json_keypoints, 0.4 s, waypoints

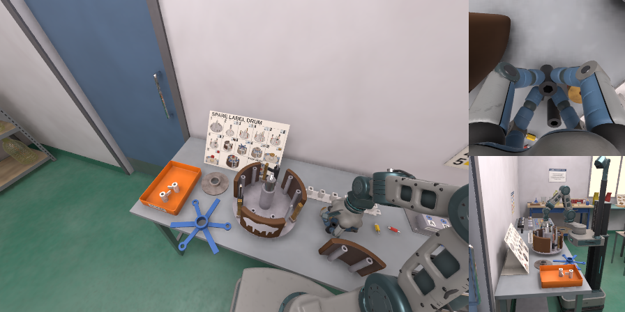R 400 -118 58, 0 0 -100, 97 -24 0, 18, tips 0 -17 156, 21 0 157, 0 20 157, -20 0 157. Base. Camera 18 186 740, 68 20 -71, 28 -96 0
{"arm": {"points": [400.5, -118.2, 177.5, 381.7, -113.5, 57.6, 419.1, -122.7, 57.5], "thumb": [0.0, -17.1, 155.7], "index": [20.7, 0.0, 156.7], "middle": [0.0, 20.4, 157.2], "ring": [-20.1, 0.0, 156.8]}, "base": [0.0, 0.0, 0.000]}

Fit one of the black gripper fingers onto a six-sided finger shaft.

{"arm": {"points": [400.0, -116.2, 246.4, 388.5, -113.4, 126.4, 411.7, -118.8, 126.5], "thumb": [0.0, -5.4, 150.1], "index": [-0.7, 0.0, 144.9], "middle": [0.0, -2.3, 144.0], "ring": [1.6, 0.0, 145.0]}}
